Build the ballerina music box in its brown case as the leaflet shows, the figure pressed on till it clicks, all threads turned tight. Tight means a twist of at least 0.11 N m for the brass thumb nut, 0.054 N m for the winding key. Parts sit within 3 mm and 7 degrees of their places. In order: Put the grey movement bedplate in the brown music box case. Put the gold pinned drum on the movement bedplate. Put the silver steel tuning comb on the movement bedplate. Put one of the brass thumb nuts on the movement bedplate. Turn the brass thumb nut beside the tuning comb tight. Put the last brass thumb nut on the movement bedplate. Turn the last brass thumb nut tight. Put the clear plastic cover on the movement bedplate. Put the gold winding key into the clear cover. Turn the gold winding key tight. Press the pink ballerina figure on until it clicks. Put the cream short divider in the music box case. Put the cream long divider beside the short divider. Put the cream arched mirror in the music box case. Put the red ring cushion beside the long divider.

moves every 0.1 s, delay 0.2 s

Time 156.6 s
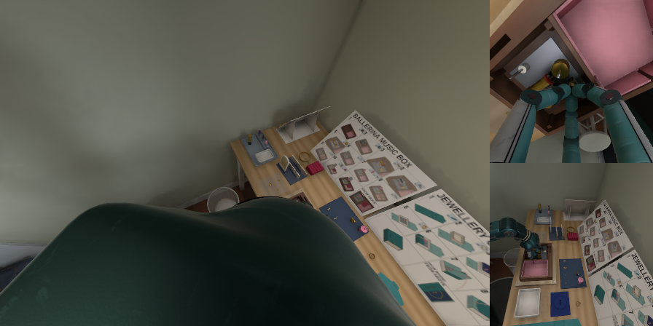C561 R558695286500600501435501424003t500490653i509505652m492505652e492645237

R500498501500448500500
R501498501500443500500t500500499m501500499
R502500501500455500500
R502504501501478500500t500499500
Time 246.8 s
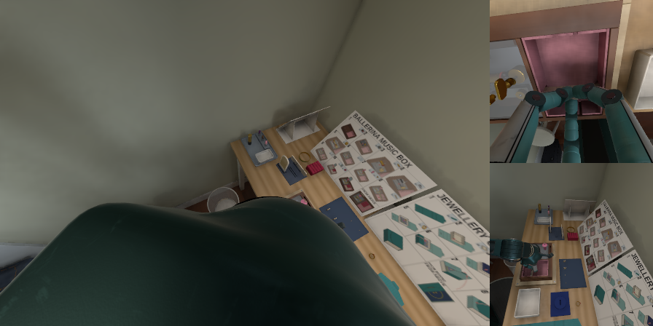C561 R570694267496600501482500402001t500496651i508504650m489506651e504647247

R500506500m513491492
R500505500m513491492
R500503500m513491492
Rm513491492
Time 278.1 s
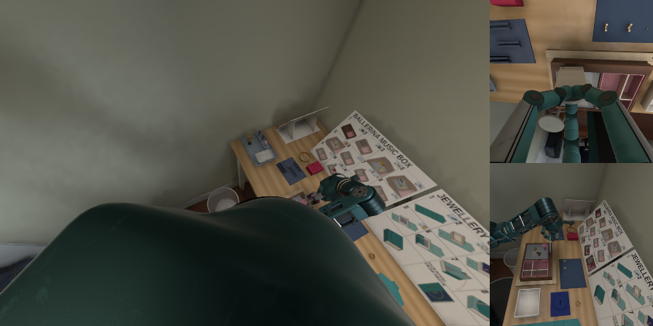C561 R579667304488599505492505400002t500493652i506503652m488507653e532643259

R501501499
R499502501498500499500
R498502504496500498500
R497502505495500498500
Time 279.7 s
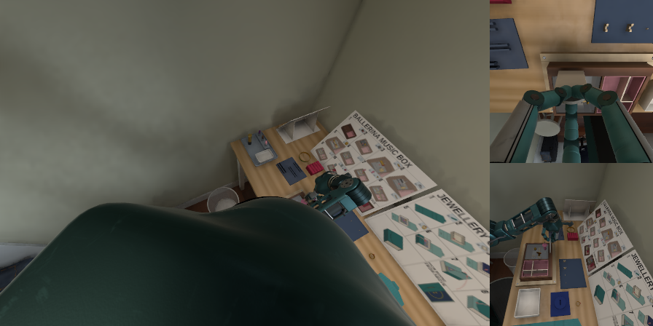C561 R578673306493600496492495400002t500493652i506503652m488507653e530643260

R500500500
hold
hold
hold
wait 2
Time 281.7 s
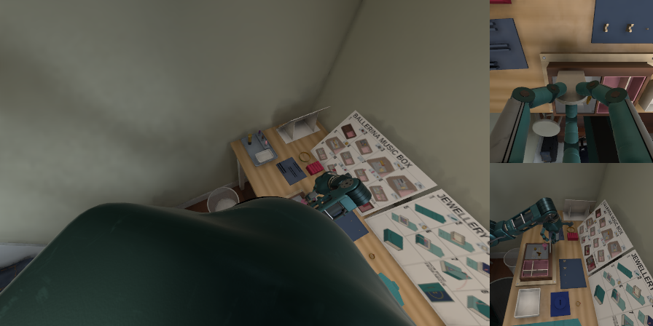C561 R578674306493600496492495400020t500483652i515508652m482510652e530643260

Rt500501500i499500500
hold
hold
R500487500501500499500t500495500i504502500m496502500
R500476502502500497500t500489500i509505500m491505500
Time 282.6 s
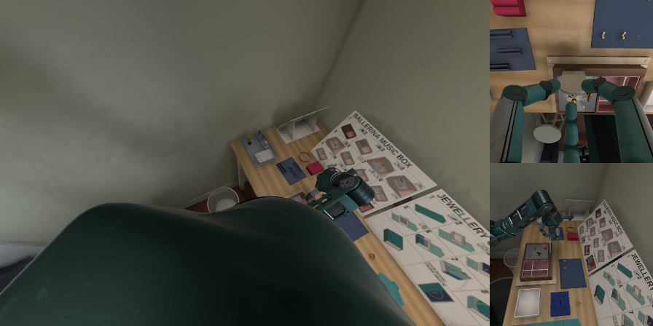C561 R579665308502600504491504400041t500471653i524514653m475514653e529643260

R507492522519500480500i507504500
R509495526519500481500
R513499535518500484500
R517504543515500488500
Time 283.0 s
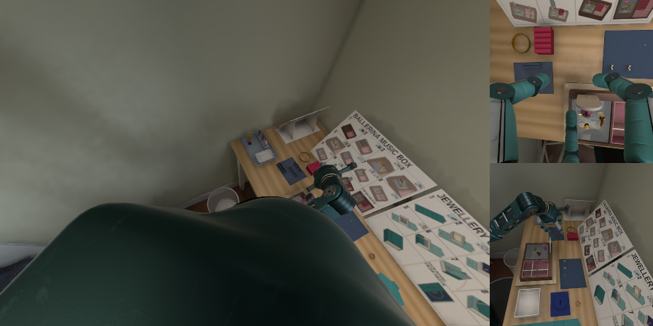C561 R583660318530591529497532405071t500456653i538522653m462522653e519646254

R519512548510500494500
R519519549505499500500
R518527545498499506500
R516533540492500510500
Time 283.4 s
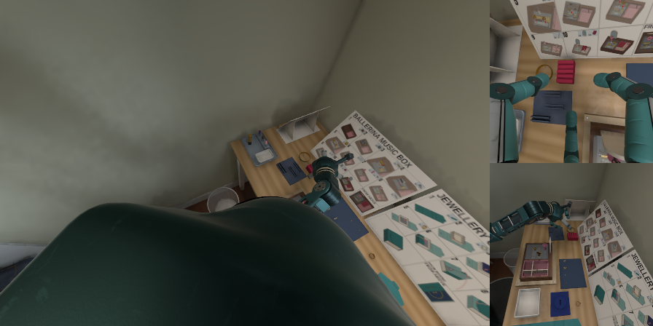C561 R590662336542579544502548412072t500456653i538522653m462522653e517646254

R512534531486500514500
R509532523481500517500
R507529517479500518500
R506528513479500517500
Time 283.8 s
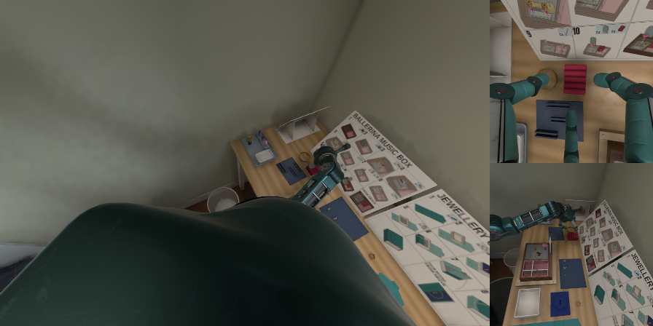C561 R596676351528590533496535407072t500456653i538522653m462522653e529642268

R504526509482500514500
R503522506486500511500
R501514502492500506500
hold
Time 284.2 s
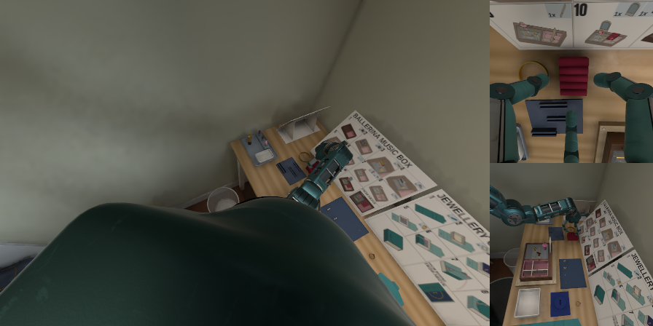C561 R597688355507600506491506401072t500456653i538522653m462522653e544629285

hold
R499499500
R499501500
R500508499
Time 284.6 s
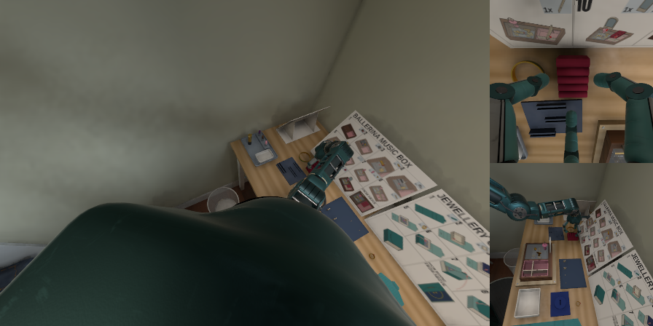C561 R597690355503600501491501400072t500456653i538522653m462522653e549623290

R501515498
R501517498
R501514499
R500511499
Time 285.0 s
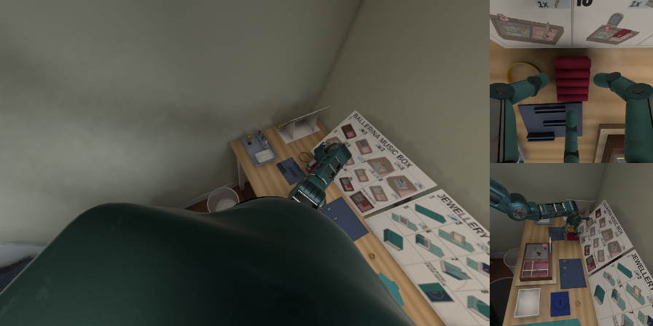C561 R597694355503600501491501400072t500456653i538522653m462522653e549623290

R500508499
R500505500
hold
R500500500
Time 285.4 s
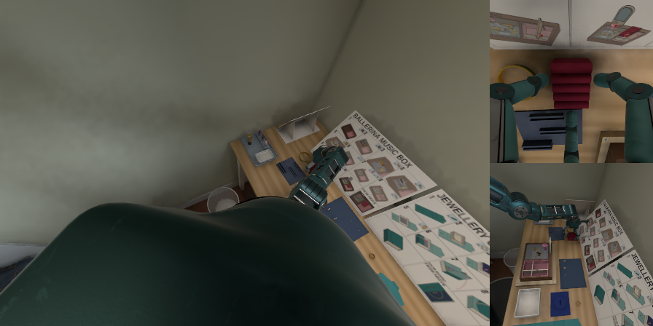C561 R597698354503600501491501400072t500456653i538522653m462522653e550622291

hold
Rt500503500i497498500m503499500
Rt500505500i495497500m504497500
Rt500505500
Rt500505500i495497500m505497500
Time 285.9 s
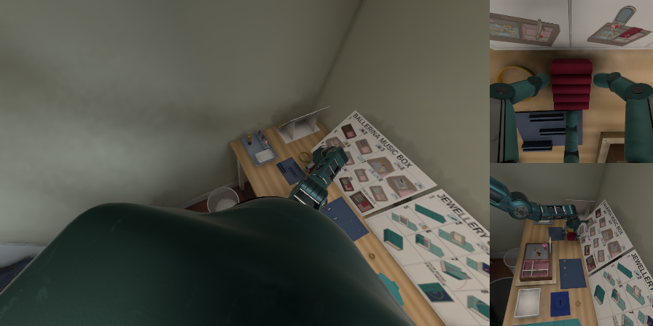C561 R597698354503600501491502400069t500457653i537522653m463522653e550622291

Rt500501500i499500500m505497500
Rt500501500i499499500m501499500
Rt500505498i494497498m505497498
Rt500509498i489494497m508495497
Rt500510497i487492496m511494496
Rm510494497
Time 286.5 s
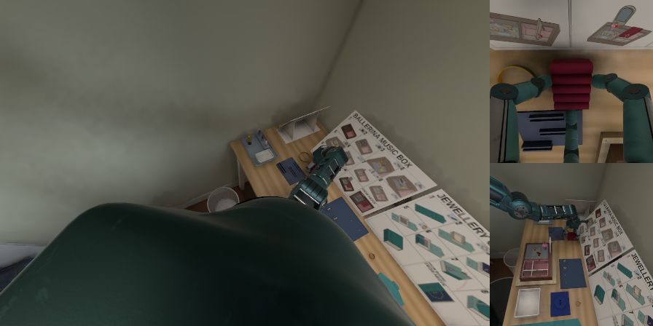C561 R597698354503600501491502400060t500462652i534520652m467519652e550622291

hold
Rt500509498
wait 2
R500487500502500499500
R500474499505500497500
R499465496509500493500
R497462494513500490500
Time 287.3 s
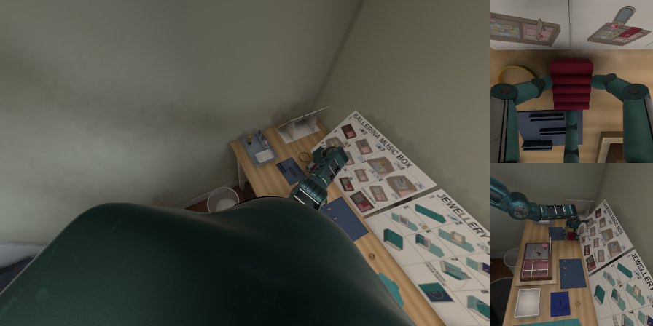C561 R597697354504600502491503400059t500462652i533519652m468518652e549623290

R495458490516499487500
R495455485518499485500
R493454479518500484500
R492454473517500484500
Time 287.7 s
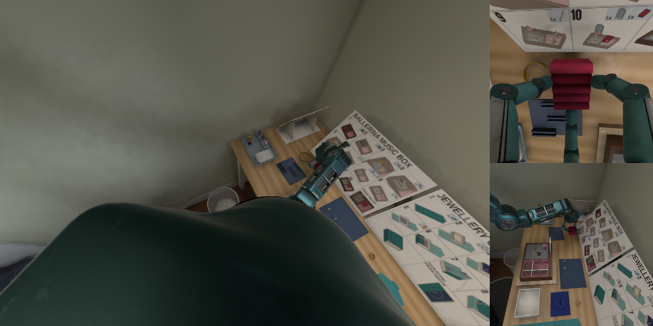C561 R597681353517597520493521403059t500462652i533519652m468518652e539635278

R490457468514500486500
R489462463509501489500
R488470458504501493500i489492497
R488476454500501495500i489492497
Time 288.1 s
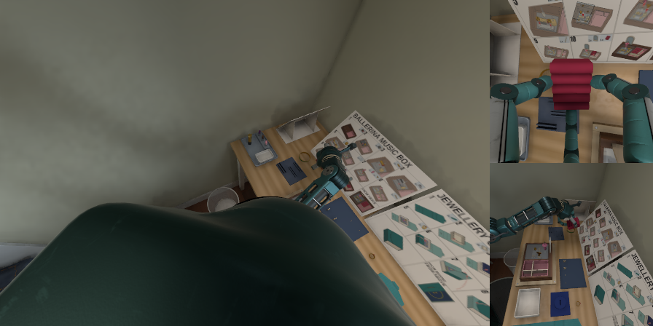C561 R594662343537583541500544410059t500462652i533519652m468518652e526644263

R487483451498501496500i489492497
R486490449497501497500i489492497
R485498448495502497500i489492497
R485505449494502498500i489492497
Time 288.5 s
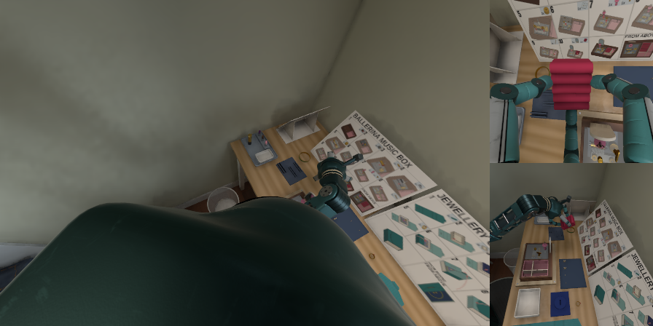C561 R589651324545578543503547412059t500462652i533519652m468518652e516647252

R486512450492502501500i489492497
R487517451490502504500i489492497
R489524454487502509500i489491497
R490530458484501514500i489491497
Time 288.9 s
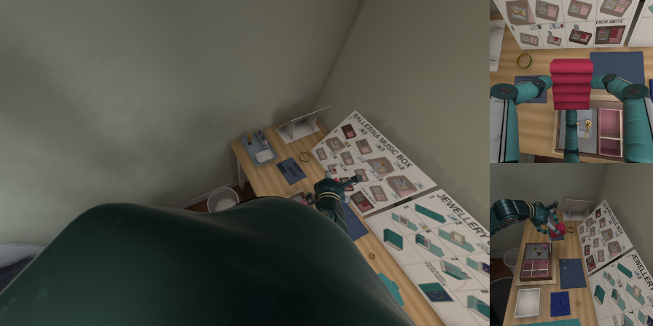C561 R583652303547580536502540408059t500462652i533519652m468518652e503647246

R492534463484501519500i489491497
R494537468485501521500i489491497
R496537475487501520500i489491497
R497535481490500518500i489491497
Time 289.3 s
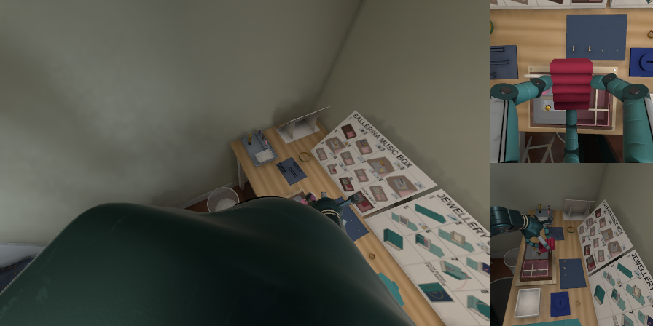C561 R578664285532593519495521402059t500462652i533519652m468518652e502647246

R497531487493500514500i489491497
R498526491495500510500i489491497
R499516495497500506500i489491497
R500506498i489491497
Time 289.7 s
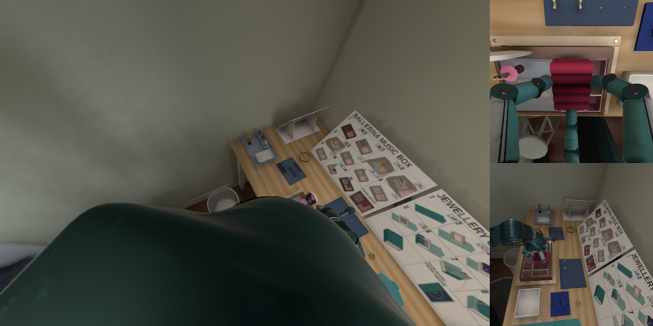C561 R575679276508600504492505400059t500462652i533519652m468518652e509647247

Ri489491497m509495498
Ri489491496
Ri489491496
R500502501499500501500i489491496
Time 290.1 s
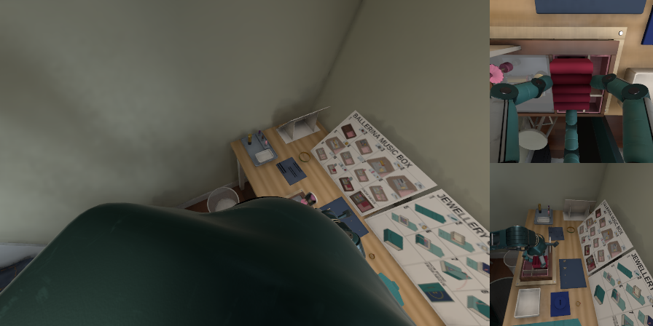C561 R575683274502600502491502400059t500462652i533519652m468519652e510647247

R500504501497500502500i489491497
R500505501496501503500i489491497
R499506501497501503500i489491497
R500506501498500503500i489491497
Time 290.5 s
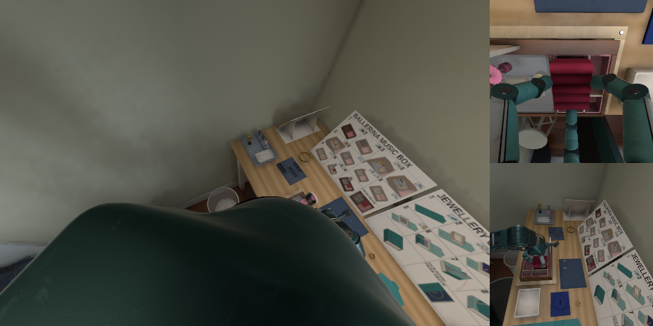C561 R575684275501600500491500400059t500462652i533519652m468519652e511647248

R501505501499500503500i489491497
R501505500i489490496
R500506500i489490496
R500504500i489490496
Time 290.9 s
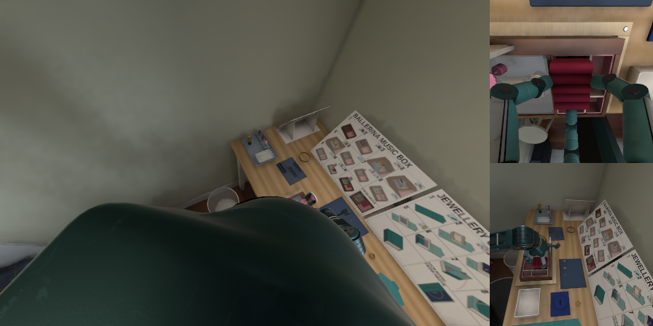C561 R575686275497600496491496401059t500462652i533519652m468519652e513647248

R501502501i489490497
Ri489490497
R501502500i489490497
R500503500500500499500i489490496
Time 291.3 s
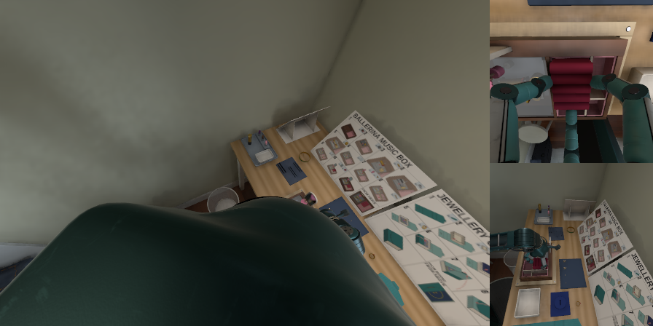C561 R575688275496600496491496401059t500462652i533519652m468519652e513647248

R499504500501500498500i489490496
R499504499502500496500i489490496m509495498
R499504499502500495500i489490496
R498505499502500496500i489490496
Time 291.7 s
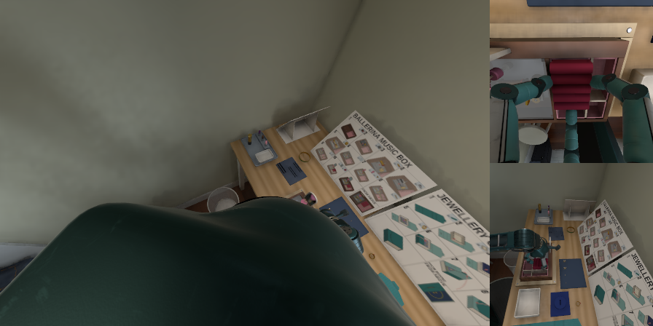C561 R575689275497600497491497400059t500462652i533519652m468519652e512647248

R498505500501500497500i490490497
R499505500501500498500i490490497
R500505500i490490497
R500504500i489490496
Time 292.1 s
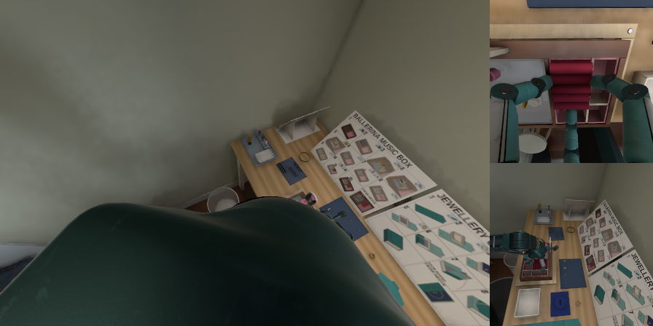C561 R575691275503600499490500400059t500462652i533519652m468519652e508647247

R500500500i489490496
Ri490490496m508496498
Ri490490496
Ri490490496
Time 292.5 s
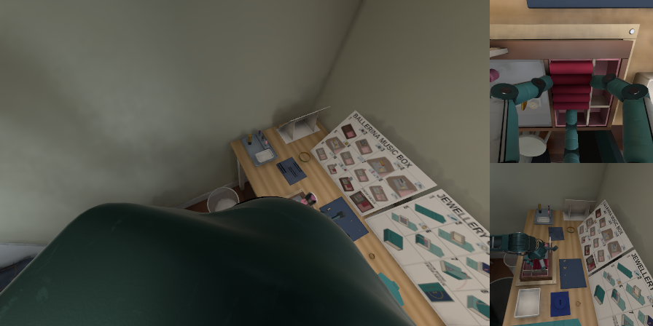C561 R575692275504600500491501400059t500462652i533519652m468519652e507647247

Ri490490496
Ri490490497
Ri490490497
Rt500504499i495495499m504498499
Rt500499500i499500500m499500500
Ri501500500
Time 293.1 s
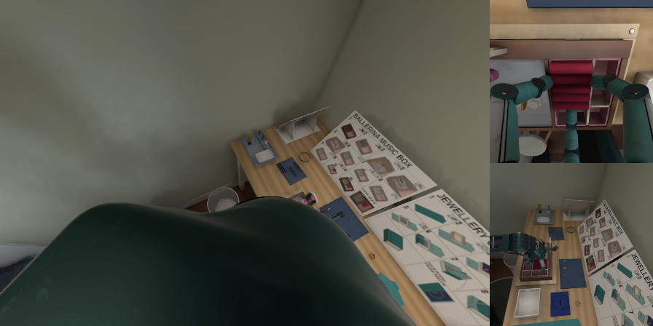C561 R575692275504600500491500400059t500462652i533519652m468519652e507647247

Rt500498500i501501500m498501500
Rt500498500i502501500m498501500
Rt500498500m498501500
Rt500498500
hold
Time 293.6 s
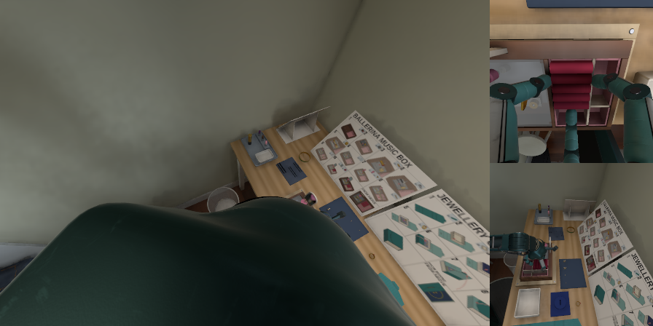C561 R575692275504600500491500400064t500460652i535520652m466520652e507647247

hold
R500498499500500499500m499501500
R500489499500500495500t500494500i505503500m494504500
R500478497500500490500t500489500i510506500m489506500
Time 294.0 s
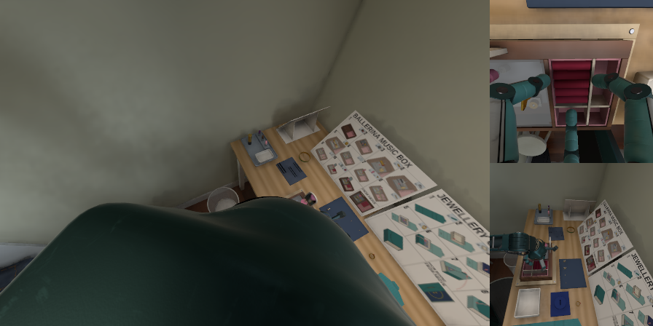C561 R575692275504600500491500400066t500458652i536521652m465520652e507647247

R500472492500500486500t500488500i511506500m489507500
R501470486500500484500
R503472479500500483500
R505474473500500483500
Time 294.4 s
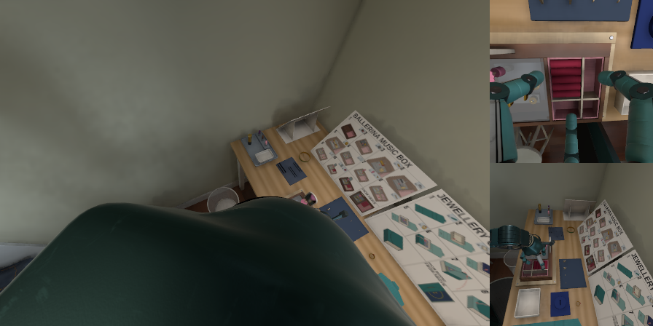C561 R575683272519598500491502400089t500447652i545526653m455526652e502647246

R506477469500500483500
R506479467500500484500
R506481469499500485500
R506483472499500486500
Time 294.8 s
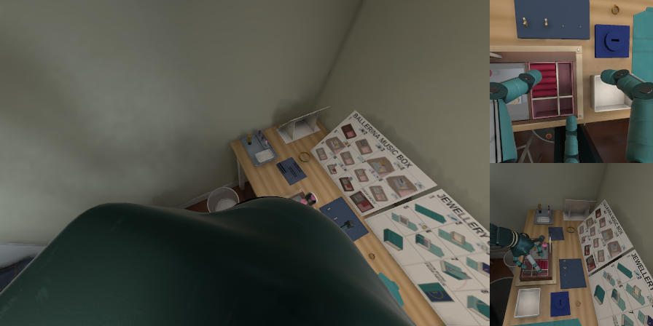C561 R578672261543590501492505400093t500445652i547527652m453527652e492646248

R505486477500500488500
R504489481500500491500
R503494489499501495500
R501498496499501498500
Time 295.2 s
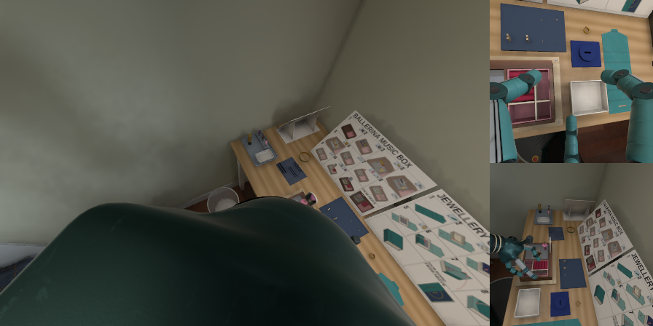C561 R581665250559581501493507400093t500445652i547527652m453527652e489645254

R500500500
hold
hold
hold
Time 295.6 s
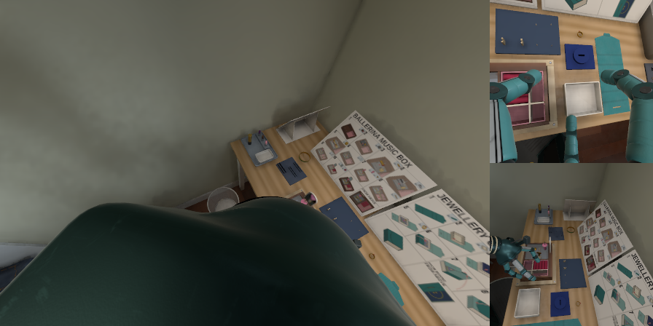C561 R581663248562579500493506400093t500445652i547527652m453527652e489645255

hold
hold
hold
hold
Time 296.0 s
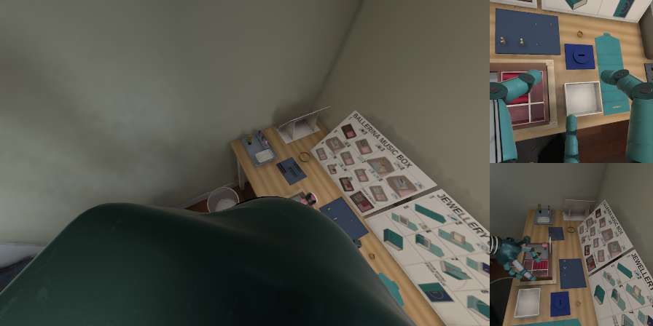C561 R581664248562579500493506400093t500445652i547527652m453527652e489645255

hold
hold
hold
hold
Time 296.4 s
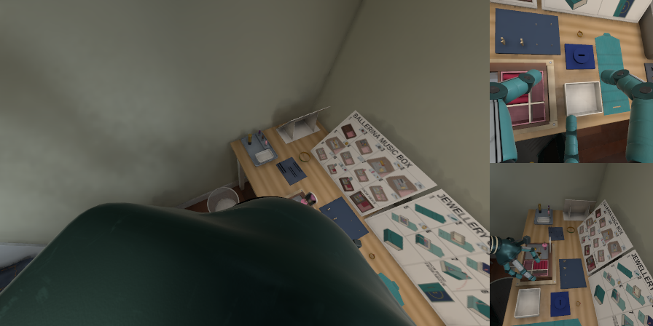C561 R581664248562579500493506400093t500445652i547527652m453527652e489645255

done
